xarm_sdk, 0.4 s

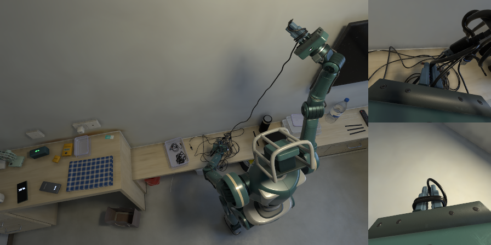R 367 -126 1363, 80 46 39, -24 -35 91, 9. L 545 -9 137, 65 -45 -62, -56 -83 2, 5. Base. Camera -187 507 1998, 48 -15 -86, -40 -91 -7
right.set_servo_cartesian([366.8, -125.6, 1363.5, 66.7, -9.6, 124.4])
right.set_gripper_position(67)
left.set_servo_cartesian([545.3, -8.8, 136.9, 178.5, -51.9, -32.8])
left.set_gripper_position(37)
base.move(0.0, 0.0, 0.0)

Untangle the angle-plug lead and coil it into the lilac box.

right.set_servo_cartesian([366.3, -125.8, 1363.5, 66.7, -9.6, 124.3])
right.set_gripper_position(0)
left.set_servo_cartesian([536.4, -38.5, 137.1, 178.5, -51.9, -32.8])
left.set_gripper_position(3)
base.move(8.3, 27.3, 0.0)
